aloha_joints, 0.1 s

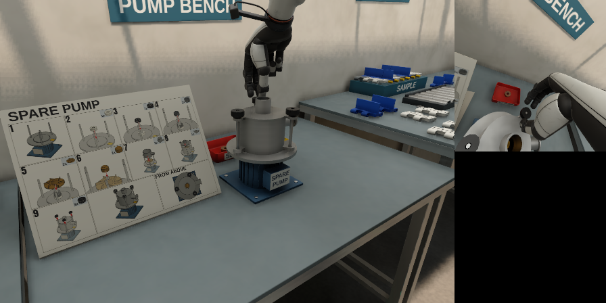R joints -11 19 102 -56 49 64, 694 36 237, -1 -1 -100, 79 -61 0, 39, tips 21 36 176, 34 96 178, 9 96 178, -14 57 94, -30 56 84. Torso joints 542. Base. Camera 215 708 426, 61 -68 -41, -75 -66 -1
[-0.196, 0.331, 1.773, -0.978, 0.854, 1.121, 0.29, 0.021, 0.036, 0.176, 0.034, 0.096, 0.178, 0.009, 0.096, 0.178, -0.014, 0.057, 0.094, -0.030, 0.056, 0.084, 0.542, 0.000, 0.000, 0.000]

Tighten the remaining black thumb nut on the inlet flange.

[-0.205, 0.292, 1.742, -0.962, 0.942, 1.061, 0.35, 0.021, 0.032, 0.176, 0.034, 0.101, 0.178, 0.009, 0.101, 0.178, -0.014, 0.057, 0.093, -0.030, 0.056, 0.085, 0.542, 0.000, 0.000, 0.000]
